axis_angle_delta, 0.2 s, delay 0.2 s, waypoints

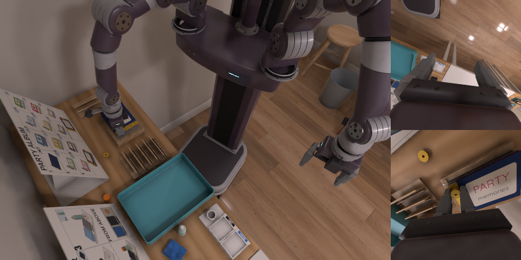R 449 -250 867, 0 0 -100, -55 -84 0, 22. L 302 453 1110, 0 0 -100, 0 100 0, 94. Base. Camera 778 296 1765, -48 -27 -83, -56 82 6

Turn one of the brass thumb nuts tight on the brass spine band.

right position: 0.0 0.0 0.1; rotation: 0.00 0.00 -1.00 23.3; gripper: 0.0
left position: 0.0 0.0 -0.1; rotation: 0.42 -0.91 0.00 0.1
base: 0.0 0.0 0.0
